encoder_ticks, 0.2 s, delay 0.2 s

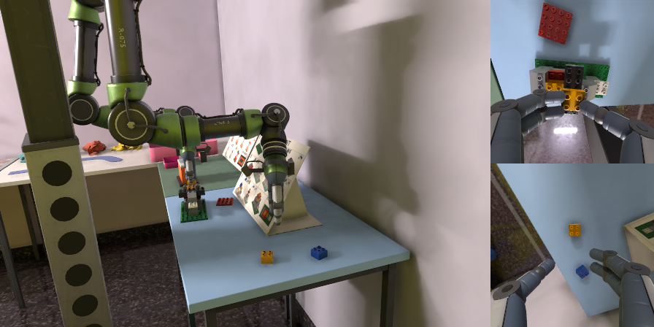R joints 16 -10 101 -39 -102 -78, 346 -368 142, 0 0 -100, 54 84 0, 52, tips 0 -35 145, 12 34 147, -12 34 146. L joints -10 -20 105 40 -93 78, 297 108 117, 0 -2 -100, -36 -93 2, 18, tips 0 18 130, 12 -17 130, -12 -17 131. Torso joints 830. Base. Camera -111 -1032 492, 47 84 -26, 86 -50 -6
2231,1936,3198,1606,891,1162,52,0,-35,145,12,34,147,-12,34,146,1936,1821,3242,2506,987,2938,18,0,18,130,12,-17,130,-12,-17,131,830,0,0,2048

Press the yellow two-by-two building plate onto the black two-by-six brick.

2231,1936,3197,1606,891,1162,52,0,-35,146,12,34,147,-12,34,147,1935,1822,3196,2502,1030,2916,3,0,11,126,12,-13,129,-12,-11,128,830,0,0,2048
